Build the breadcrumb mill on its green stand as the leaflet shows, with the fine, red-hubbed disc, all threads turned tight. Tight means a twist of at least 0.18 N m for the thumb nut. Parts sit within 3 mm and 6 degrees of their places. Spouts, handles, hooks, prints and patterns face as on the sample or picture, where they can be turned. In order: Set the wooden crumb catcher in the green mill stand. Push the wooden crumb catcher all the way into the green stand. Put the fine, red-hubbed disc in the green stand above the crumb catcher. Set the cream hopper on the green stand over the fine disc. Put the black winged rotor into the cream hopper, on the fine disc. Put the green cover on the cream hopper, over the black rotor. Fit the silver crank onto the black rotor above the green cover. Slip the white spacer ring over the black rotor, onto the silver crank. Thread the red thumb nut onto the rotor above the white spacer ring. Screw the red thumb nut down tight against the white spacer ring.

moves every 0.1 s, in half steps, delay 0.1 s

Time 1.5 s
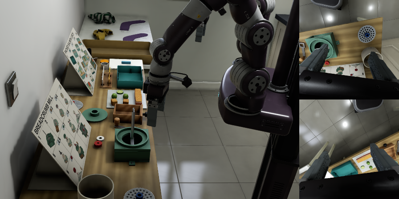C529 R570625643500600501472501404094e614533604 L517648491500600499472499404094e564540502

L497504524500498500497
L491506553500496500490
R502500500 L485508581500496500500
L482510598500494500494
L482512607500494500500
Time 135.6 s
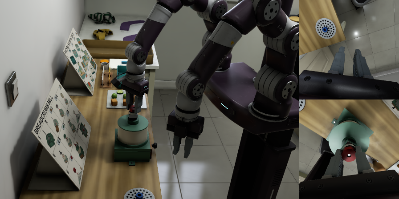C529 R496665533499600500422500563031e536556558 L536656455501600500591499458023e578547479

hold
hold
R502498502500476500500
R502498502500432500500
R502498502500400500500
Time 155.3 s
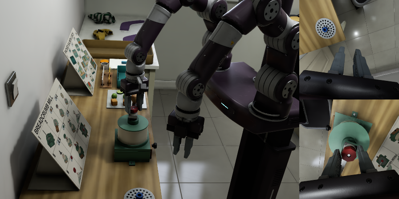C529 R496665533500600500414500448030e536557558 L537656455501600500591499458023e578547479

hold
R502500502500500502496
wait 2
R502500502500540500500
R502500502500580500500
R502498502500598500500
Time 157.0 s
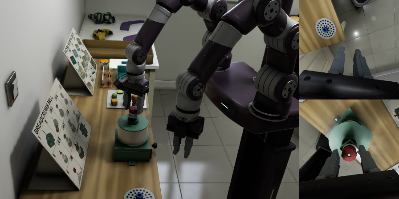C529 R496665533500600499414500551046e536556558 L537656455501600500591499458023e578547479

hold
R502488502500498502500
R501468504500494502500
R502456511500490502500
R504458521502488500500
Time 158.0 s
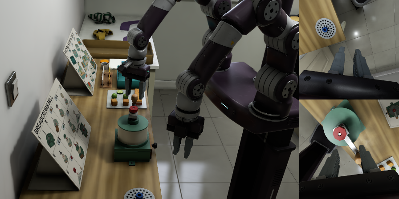C529 R497655545498600499408499538046e541549566 L536656455501600500591499458023e578548479

R502504560500488500500
R502502539
R503502517502498500500
hold
R502498500
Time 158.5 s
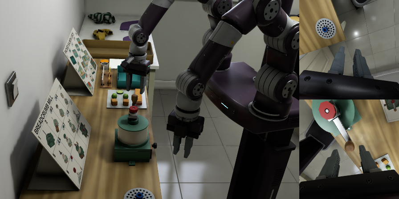C529 R497657556499600499405499532046e541548573 L536656455501600500591499458023e578548479

hold
R502510500
R500530500
R498542500
R500544502
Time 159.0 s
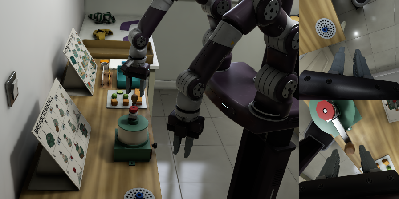C529 R497661556499600499405499532046e539549572 L537656455501600499591499458023e578547479

R502532502500500500500
hold
R504500501
R504498501500500500477
hold
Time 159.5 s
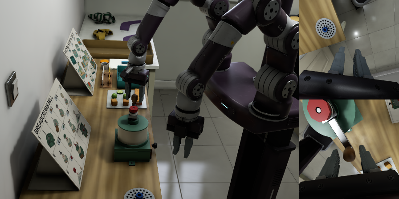C529 R497666556499600500405499532046e535553570 L537656455501600499591499458023e578547479

hold
hold
R498500500
R490498500
R484498501
R488500500
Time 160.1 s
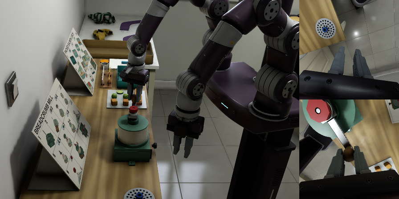C529 R496666556499600500405500531025e535554570 L537656455501600499591499458023e578548479

R494500501500500502521
R500498500
hold
hold
R504496503
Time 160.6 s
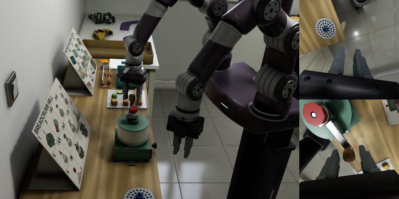C529 R494666556499600500405499531046e534554570 L536656455501600499591499458023e578548479

R504478503
R504454501
R506434501
R508426502
R506436501
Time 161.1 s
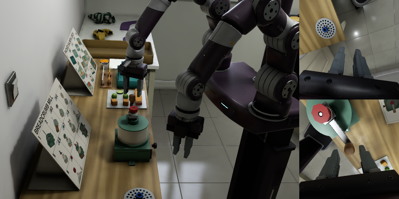C529 R494658556498600499405499531046e539549572 L536656455501600500591499458023e578547479

R504454501
R502476500
hold
hold
R502498502
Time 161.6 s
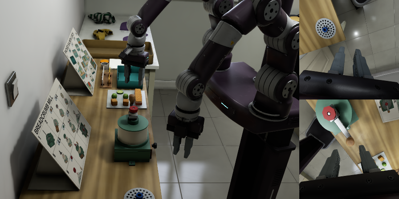C529 R495648556499600500405499531046e544545574 L536656455501600500591499458023e578548479

hold
hold
hold
hold
hold
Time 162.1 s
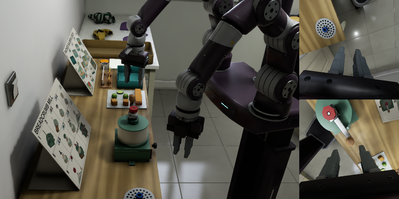C529 R495648556499600500405499531046e544545574 L537656455501600499591499458023e578547479

hold
hold
hold
hold
hold
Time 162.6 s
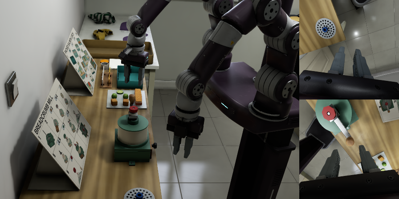C529 R495648556499600500405499531046e544545574 L536656455501600500591499458023e578548479

done
